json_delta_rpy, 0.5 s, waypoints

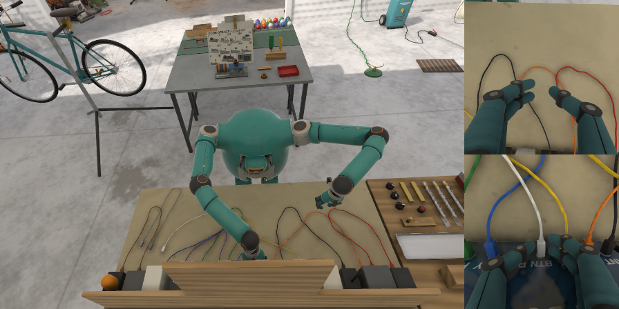R 615 -22 911, 8 6 -100, -8 100 5, 19, tips 0 -19 145, 12 18 147, -12 18 147. L 371 310 994, -22 -5 -98, -1 100 -5, 22, tips 0 20 146, 12 -18 147, -12 -19 146. Base. Camera 974 -5 2038, -67 -9 -74, -2 99 -10

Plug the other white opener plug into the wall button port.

{"right": {"position": {"x": -37.8, "y": -7.8, "z": 36.8}, "rotation": {"roll": 0.0, "pitch": -0.2, "yaw": -0.5}, "thumb": {"thumb_x": 0.0, "thumb_y": 0.1, "thumb_z": 0.1}, "index": {"index_x": 0.0, "index_y": 0.7, "index_z": 0.1}}, "left": {"position": {"x": -0.1, "y": -0.3, "z": 0.2}, "thumb": {"thumb_x": 0.0, "thumb_y": 0.1, "thumb_z": 0.0}, "index": {"index_x": 0.0, "index_y": -0.1, "index_z": -0.1}, "middle": {"middle_x": 0.0, "middle_y": 0.5, "middle_z": 0.1}}}
